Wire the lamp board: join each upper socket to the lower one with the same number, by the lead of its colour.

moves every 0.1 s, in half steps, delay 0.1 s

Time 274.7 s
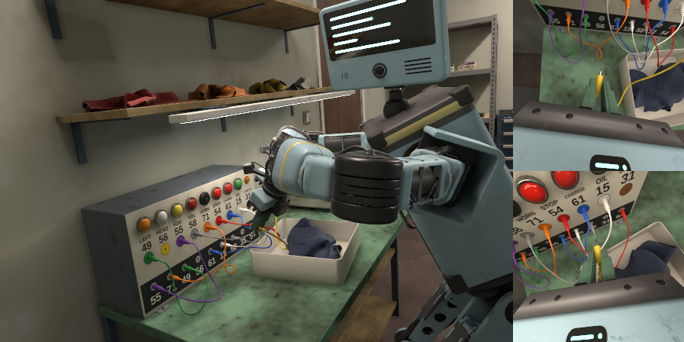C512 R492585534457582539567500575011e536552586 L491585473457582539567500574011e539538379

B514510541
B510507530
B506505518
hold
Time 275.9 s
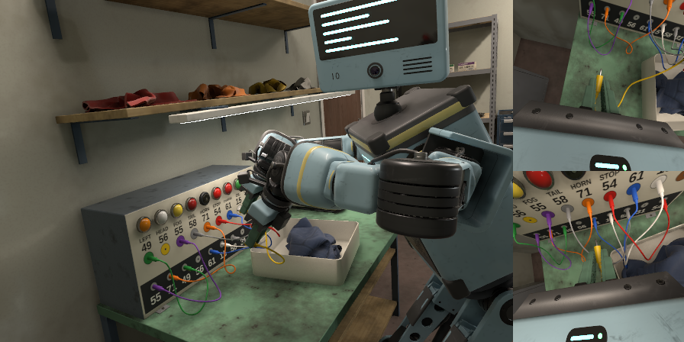C512 R481585513452582532556500583011e518552570 L489585452452582532556500583011e549538365

R478508483e498472484 L492504502
R458514466e499458466 L485506504
R438522453500498500500e499456444 L477510506
R425532450e500480435 L467516509
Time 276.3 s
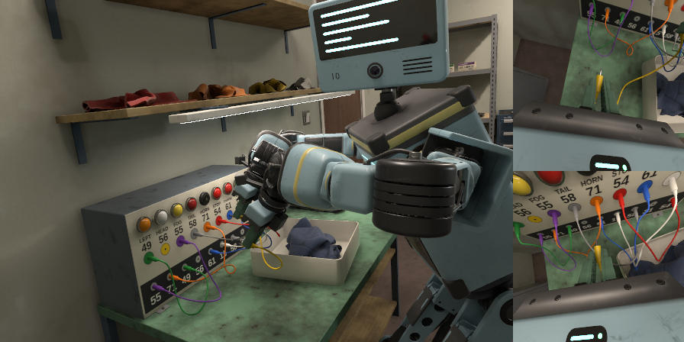C512 R472588506452582532556500583011e517545562 L485586452452582533556500583011e547538366

R424542456e500512435 L461520512
R431554473e501528452 L454520515
R443568495 L449524514500498500500
R455574513 L446524516
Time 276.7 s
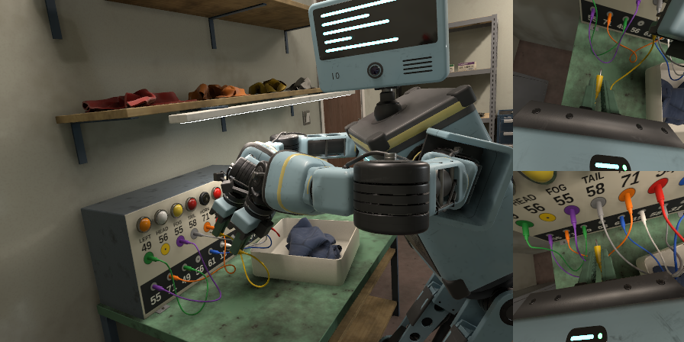C512 R459597500452582532556500583011e517547553 L477590455452582532556500583011e542538370

R463574523 L446522516
R470574530 L451522515
R476568535 L458518512
R487556537 L467516509e480498523
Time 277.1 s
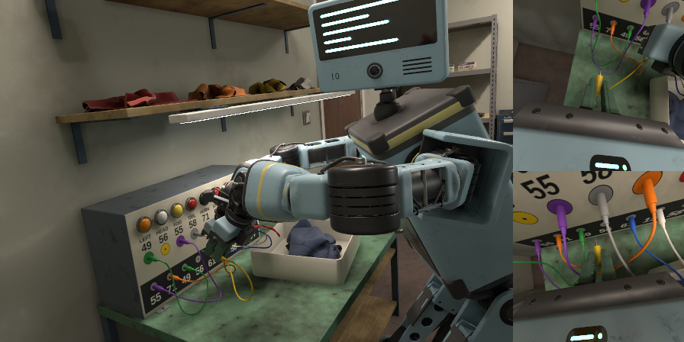C512 R451614507452582532555500583011e517558553 L465595458452582532556500583011e534541377

R494544534e502526526 L473512508e482498517
R498528525498500499500 L482508505
R499524519 L492510502
R496502509 L494494501
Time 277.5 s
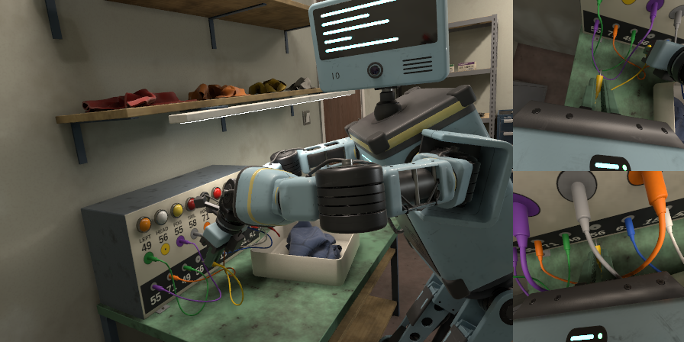C512 R450621513452582531555500583011e518562558 L461597460452582532556500583011e531541380

R497504505
hold
R499500502
hold
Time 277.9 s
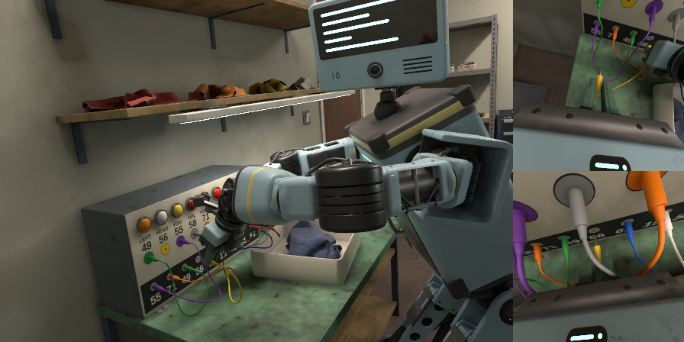C512 R449622513452582531555500583011e518563558 L461597460452582532556500583011e531541380

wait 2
R497500501499500497500
R495500504496500495500
R494500506494500491500
R493502507496500492500
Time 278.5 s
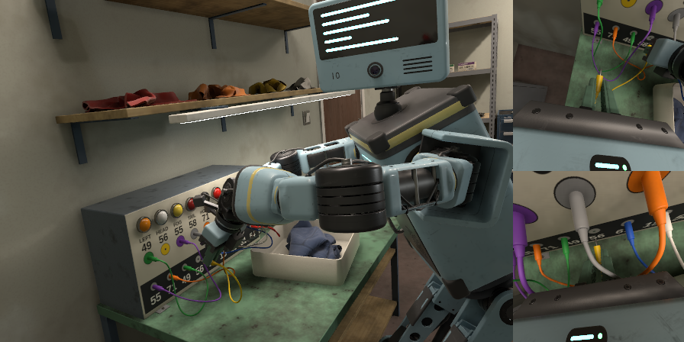C512 R449622514454584530555500583011e518563559 L461597460452582532556500583011e531541380

R491502506
R491500506
R488498507
R488500507
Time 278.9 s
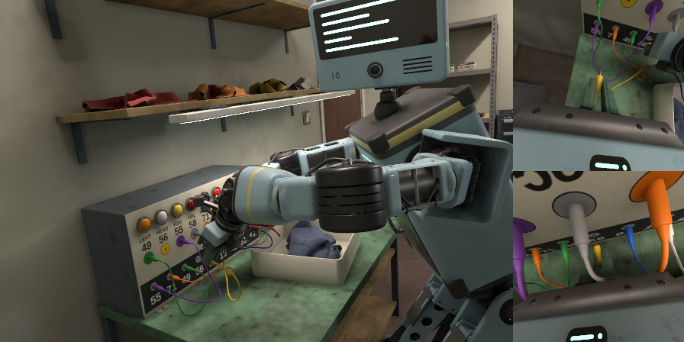C512 R447622515456585529555500583011e518563559 L461597460452582532556500583011e531541380

R489500505
R491500506
R490500508
R489500509
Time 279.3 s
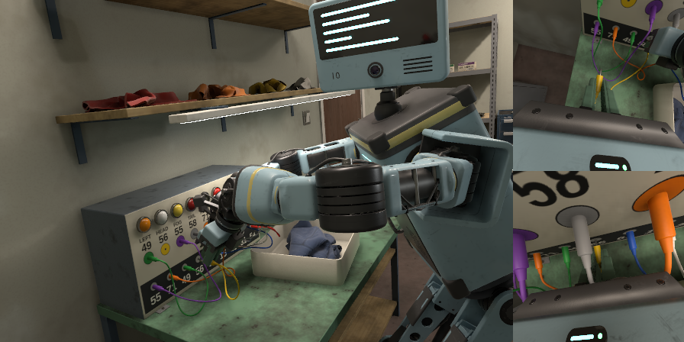C512 R445622516456585529555500583011e518563558 L461597459452582532556500583011e531541380

R486500510
R485500512
R482500512
R481500514
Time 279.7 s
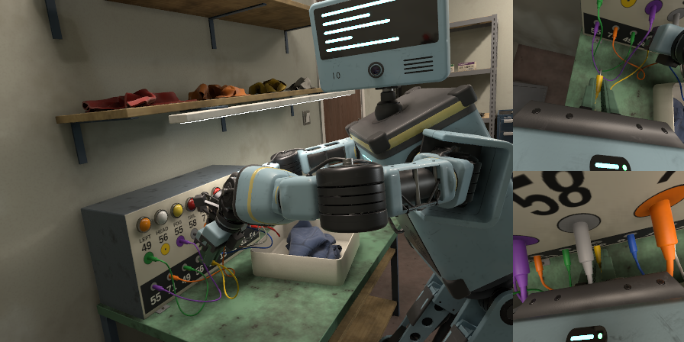C512 R444622517456585529555500583011e518563558 L461597459452582532556500583011e531541380

R477500516500500500500
R476500518
R472502520
R472502520
